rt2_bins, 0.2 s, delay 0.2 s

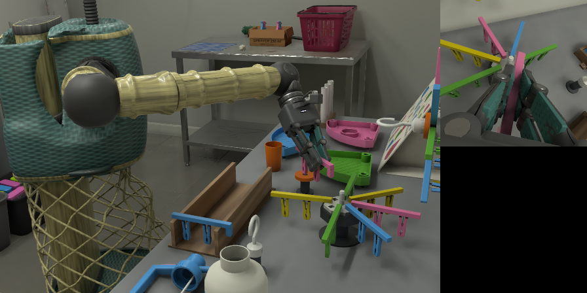R 684 -628 157, 28 -67 -69, -92 -39 0, 10. Camera 467 -1692 615, -1 93 -36, 100 -1 -5

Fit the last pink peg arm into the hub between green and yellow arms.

0 129 128 118 128 128 128 255
